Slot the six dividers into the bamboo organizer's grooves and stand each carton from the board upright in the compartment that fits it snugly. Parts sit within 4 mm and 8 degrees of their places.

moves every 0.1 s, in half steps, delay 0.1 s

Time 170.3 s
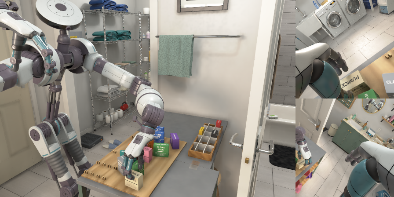C517 R413526416501600500595499469119t521486652i530630654m506630655e315558415 L485646452499600499553501585054t521479653i533405654m509405655e487586584

L500530500
L500524500
L500518500
L500510500
L500504500
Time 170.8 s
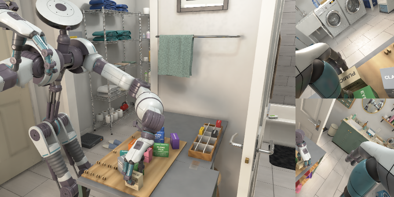C517 R413526416501600500595499469119t521486652i530630654m506630655e315558415 L485652452500600499553501585054t521479653i533405654m509405655e485589583

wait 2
Lt500496500i500503500m500504500
Lt500495500i500505500m500505500
Lt500495500m500505500
Lt500496500i500504500m500505500
Lt500496500i500504500m500505500
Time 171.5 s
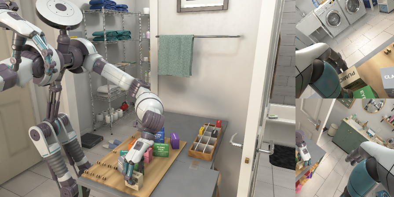C517 R413526416501600500595499469119t521486652i530630654m506630655e315558415 L485652452500600499553501585043t521474653i533410654m509411655e485589583

Lt500496500i500504500m500505500
Lt500496500i500504500m500505500
Lt500501500i500504500m500501500
Lt500499500i501500500m500501499
Lt501492498i500502499m500504498
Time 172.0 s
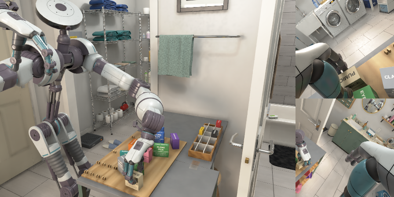C517 R413526416501600500595499469119t521486652i530630654m506630655e315558415 L485652452500600499553501585037t521472654i534415655m509415655e485589583

Lt501484497i499504499m500507498
Lt502481495i499508498m500509497
L500492500t501483496
L500478500t501483496m500510497
L500454500e514474502
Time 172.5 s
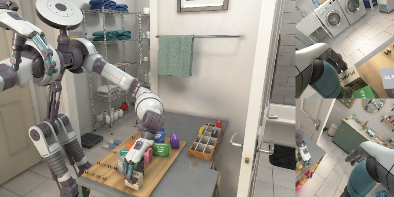C517 R413526416501600500595499469119t521486652i530630654m506630655e315558415 L485650452500600499552501585033t522469653i534415654m509415654e486589584

L500432500m499510497e518462503
L507416506500498500500e523456508
L519412514502494501500e526456518
L539428530502486501500e530462535
L564454547502474501500e532474557
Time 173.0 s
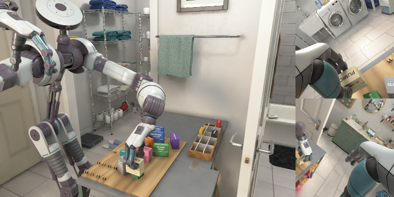C517 R413526416501600500595499469119t521486652i530630654m506630655e315558415 L489631455500600500549500587033t522469653i534415654m509416654e492578588

L584480563502464499500e531482575
L589496568504458499500e528488578
L589498568504454499500e524488577
L588498566504452499500e521486572
L588500564504448499500e518484569
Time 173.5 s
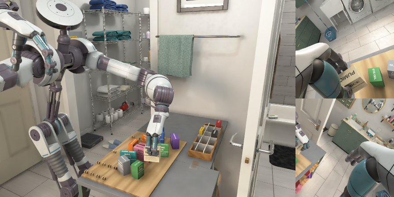C517 R413526416501600500595499469119t521486652i530630654m506630655e316558415 L511629472500600503513497599033t522469653i534415654m509416654e498575607

L588500564504446499500
L589500566504444499500
L589500566504444499500
L591500567506444500500
L589500566506444500500e508482540
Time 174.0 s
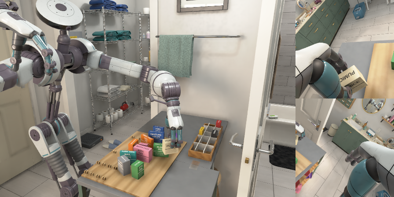C517 R413526416501600500595499469119t521486652i530630654m506630655e316558415 L534629489496600507465492593033t522469653i534415654m509416654e501572621

L590498565504444501500e507480533
L589498566504446501500
L589500566506448502500
L589502566506450502500
L589506566504454501500
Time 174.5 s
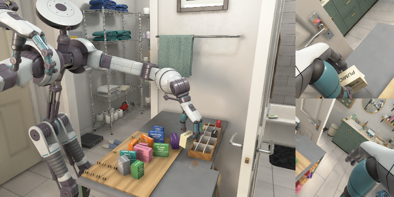C517 R413526416501600500595499469119t521486652i530630654m506630655e316558415 L556629507490599507426488567033t522469653i534415654m509416654e502568628

L588510566504458501500e501492513
L580520562502466501500e500496506
L569530550502474501500e499504502
L546540536502484501500e498514499
L522540517e497516497
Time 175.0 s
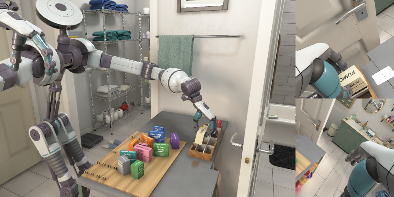C517 R413526416501600500595499469119t521486652i530630654m506630655e316558415 L575636521486599506411485543033t522469653i534415654m509416654e502569630

L507526504
hold
hold
hold
hold
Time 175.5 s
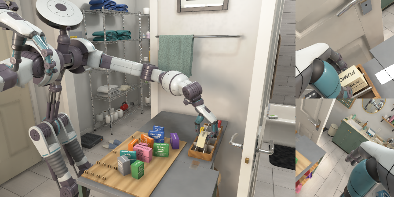C517 R413526416501600500595499469119t521486652i530630654m506630655e316558415 L575638521487599506411485543033t522469653i534415654m509416654e501570629

L498512501499502498500
L498520501499504498500
L498524501
L500514500498502499500
L502510499t500484496i499508498m500509497
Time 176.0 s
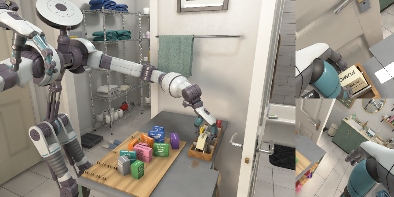C517 R413526416501600500595499469119t521486652i530630654m506630655e316558415 L575642521488599505412487545033t522469653i534415654m509416654e501573630

L504508499
L506504500
L503506503
L499510504499500496500
L494516507496500491500
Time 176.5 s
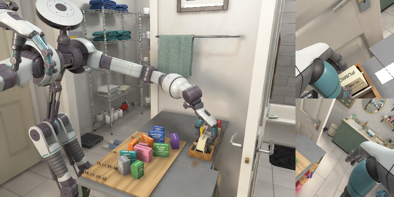C517 R413526416501600500595499469119t521486652i530630654m506630655e316558415 L576644522489599505412488545033t522469653i534415654m509416654e501574630

L490530506494500486500
L488538505490500483500
L487540503492500485500e490524528
L491528504494500490500
L494512498
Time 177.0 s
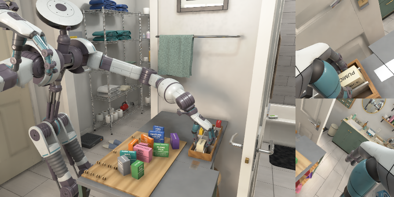C517 R413525416501600500595499469119t521486652i530630654m506630655e315558415 L574652523501600499411502545033t521469653i534415654m509416654e498579637

hold
hold
hold
Lt500487497i499506499m500507498
L499504502t500496500i500502500m500502500
Lt500501500i500499500m500499500
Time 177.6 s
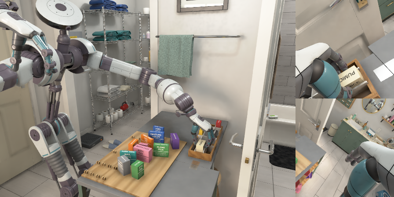C517 R413526416501600500595499469119t521486652i530630654m506630655e315558415 L574652523502600499411502545034t521470653i533415654m509416654e498580638

hold
Li500499500m500499500
L502504501t500500499i500499500m500498501
Lt500502500i500497500m500496501
Lt500506500i500493500m500490501
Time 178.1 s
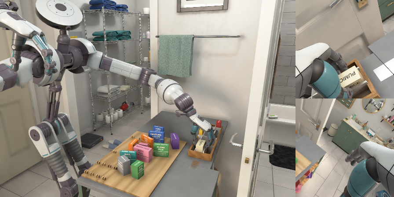C517 R413526416501600500595499469119t521486652i530630654m506630655e315558415 L574652523502600499411502546038t521473653i534414654m509415654e498580638

Lt500510500i500490500m500485500
Li500491500m500486500
Lt500505500m500495500
hold
Lm500502500
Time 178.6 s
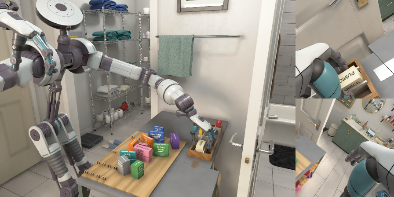C517 R413526416501600500595499469119t521486652i530630654m506630655e316558415 L574652523501600499411501545061t521483653i534402654m509400654e498580638

hold
L500498500m500501500
L500486500
L498470499
L495446496500502500500
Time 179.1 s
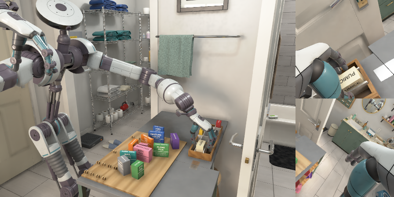C517 R413526416501600500595499469119t521486652i530630654m506630655e315558415 L574648522501600499411501546061t521483653i534402654m509401654e498579638

L484434491500506500500
L457442476500518500500e507472510
L425466456500532500500e506482508
L407486445502544501500e503492503
L403496444501550502500e501498496
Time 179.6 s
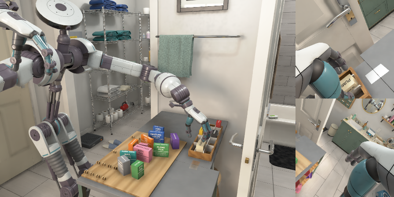C517 R413526416501600500595499469119t521486652i530630654m506630655e316558415 L560638515502600499422502562061t521483653i534402654m509401654e500574640

L405498445499554502500e502496492
L405500445499558504500
L403502444499562504500
L406498443499564502500
L406500443499566502500
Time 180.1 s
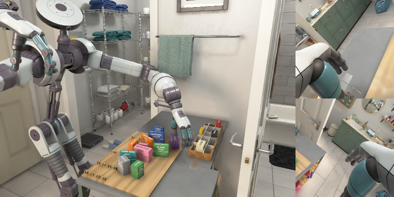C517 R413526416501600500595499469119t521486652i530630654m506630655e316558415 L534638499501600499468501595061t521483653i534402654m509401654e500573637

L404502442501566502500
L404502442501564502500e499504444
L403502444501564502500e497506437
L405500445499562504500e494512432
L404502442499560504500
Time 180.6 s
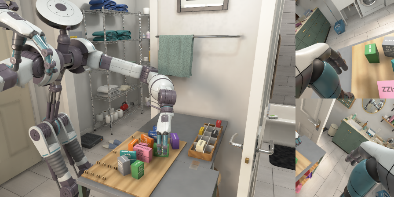C517 R413526416501600500595499469119t521486652i530630654m506630655e315558415 L512638486500600499518501598061t521483653i534402654m509401654e500575623

L404502442499556502500
L406502443501550502500
L415506449502540501500
L427510457500532500500e486508438
L452514472500520500500
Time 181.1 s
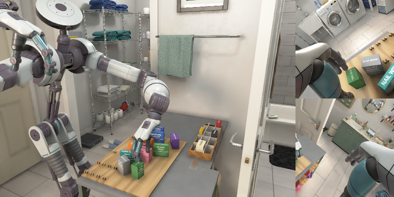C517 R413526416501600500595499469119t521486652i530630654m506630655e315558415 L488639472500600499557501582061t521483653i534402654m509401654e496579604

L475516485499510502500
L491514495
hold
hold
hold
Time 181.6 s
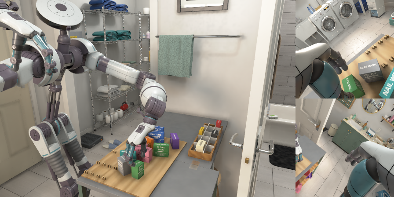C517 R413526416501600500595499469119t521486652i530630654m506630655e316558415 L487641471499600499559501581061t521483653i534402654m509401654e495580601

L500506500
L502512501502498499500
L502520501
L500524500
L498530499
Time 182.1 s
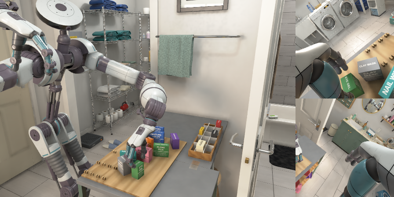C517 R413526416501600500595499469119t521486652i530630654m506630655e316558415 L487646471500600500558500581061t521483653i534402654m509401654e495582601

L500530500
L500526500
L500518500
L500510500
hold
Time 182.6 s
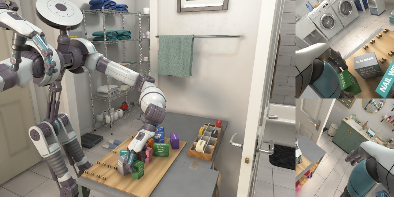C517 R413526416501600500595499469119t521486652i530630654m506630655e316558415 L487651471500600500558500581061t521483653i534402654m509401654e493585601

L500500500
hold
Lt500498500i500502500m500501500
Lt500495500i500505500m500505500
Lt500495500
Lt500496500i500504500m500505500
Lt500496500i500504500m500505500
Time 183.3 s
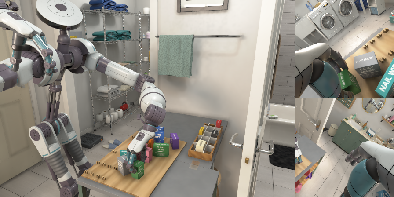C517 R413526416501600500595499469119t521486652i530630654m506630655e316558415 L487650471500600500558500581051t521478653i534407654m509406654e493585601

Li500504500m500505500
Lt500497500i500504500m500505500
Lt500496500i500504500m500505500
Lt500501500i500500501m500499500
Lt500495499i500501500m500501499
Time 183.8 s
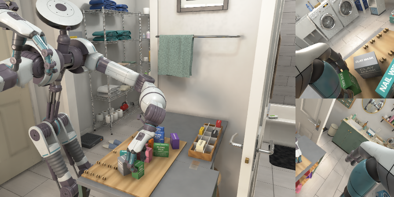C517 R413526416501600500595499469119t521486652i530630654m506630655e316558415 L487650471500600500558500581044t521475653i534411655m509411654e493585601

Lt501490498i499503499m500504498
Lt501486497i499506498m500507498
L500498500t501487498
L500484500i500507499m499507498e506488502
L500466500e509478505
L504440501e513466506
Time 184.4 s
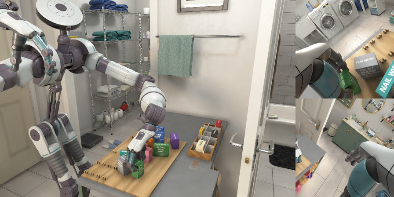C517 R413526416501600500595499469119t521486652i530630654m506630655e316558415 L487647471500600500558500581042t522474653i534412654m509412654e494583601

L508422508500498500500m500507499e517460513
L527420528499486502500e524458542
L550432551501472502500
L569450571501460502500
L576466577501452502500
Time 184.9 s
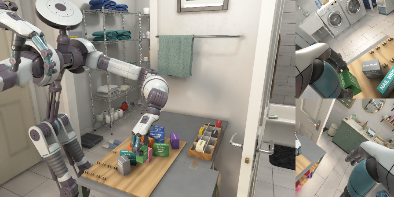C517 R413526416501600500595499469119t521486652i530630654m506630655e315558415 L498629482499600501540500592042t522474653i534412654m509412654e500573613

L579484582499446502500e514478606
L579490580499444502500e509476602
L579494582501440502500e504478599
L577498582501438502500e499486593
L577500580499436502500e495490586
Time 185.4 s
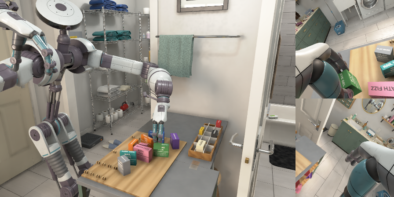C517 R413526416501600500595499469119t521486652i530630654m506630655e315558415 L516627501496600500494500600042t522474653i534412654m509412654e502568639

L576500577499436502500e493492579
L575500575499436502500e489494568
L571502574499436502500e488500559
L569498571500436500500e487502553
L567500571500436500500e488504544
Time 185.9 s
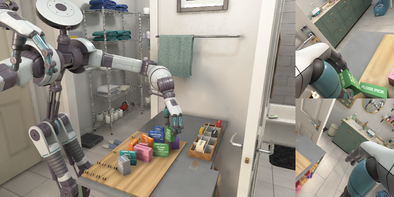C517 R413526416501600500595499469119t521486652i530630654m506630655e315558415 L536627522495600496437500577042t522474653i534412654m509412654e499567656

L567502571500436500500e490506537
L567498571500436500500e489504530
L567502571500436500500e492506523
L568500569498436499500e493506517
L567502571498436499500e495506511
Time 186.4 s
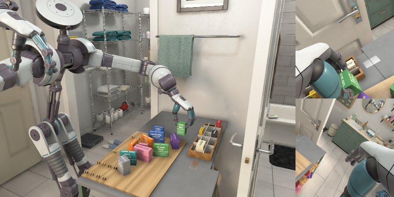C517 R413526416501600500595499469119t521486652i530630654m506630655e315558415 L552627538496600491407499537042t522474653i534412654m509412654e496569664

L567500571500436500500e497506503
L569498571500436500500e501504496
L569502571500434500500e503504490
L571500572500434500500e504504487
L571498572501436498500e505502483
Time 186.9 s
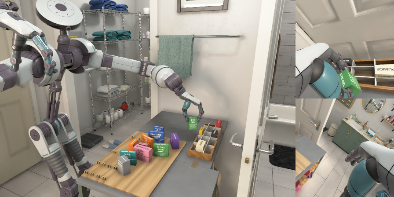C517 R413525416501600500595499469119t521486652i530630654m506630655e315558415 L572627559502599488403498474042t522474653i534412654m509412654e496570665

L572502576501436498500e506502479
L576502579501436498500e507502475
L577498580501438498500e508500471
L577502580501440498500e509500467
L578502578501444498500e510498463
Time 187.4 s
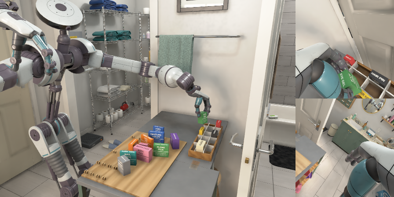C517 R413526416501600500595499469119t521486652i530630654m506630655e316558415 L591627580509599489431498428042t522474653i534412654m509412654e497570659

L578502578501448498500e511496461
L569506571501456498500e511496461
L560508560501466498500e508496463
L539514540502478499500e506500471
L521518520e503504482
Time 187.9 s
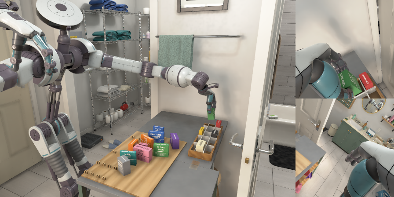C517 R413525416501600500595499469119t521486652i530630654m506630655e315558415 L606628595513599491455498411042t522474653i534412654m509412654e499569651

L507516506502496501500e500506492
L502504501e499502496
hold
hold
hold
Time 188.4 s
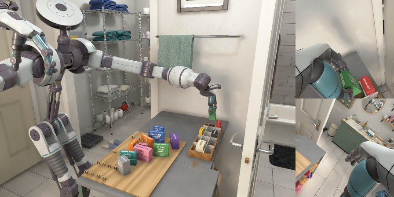C517 R413526416501600500595499469119t521486652i530630654m506630655e316558415 L607631596513599492457499410042t522474653i534412654m509412654e500570650

hold
L504506501498502499500
L505514504496504501500
L503526503
L502530501498502499500
L501536498
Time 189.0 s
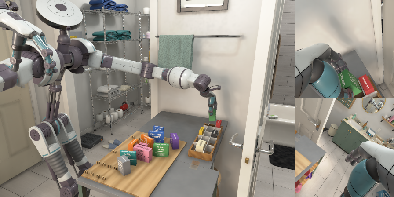C517 R413526416501600500595499469119t521486652i530630654m506630655e316558415 L607634596512599490455497411042t522474653i534412654m509412654e499572650

L500534500
L498528501
L498518501
L498510501
L496506501
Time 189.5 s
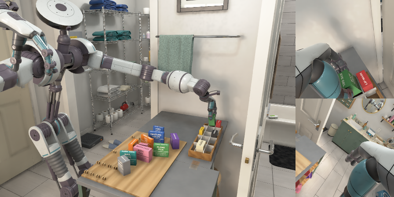C517 R413526416501600500595499469119t521486652i530630654m506630655e316558415 L607641596513599490455497411042t522474653i534412654m509412654e498575650

L494506500
L495506496
L501510496503500505500
L508514494504500509500
L512528493506500514500
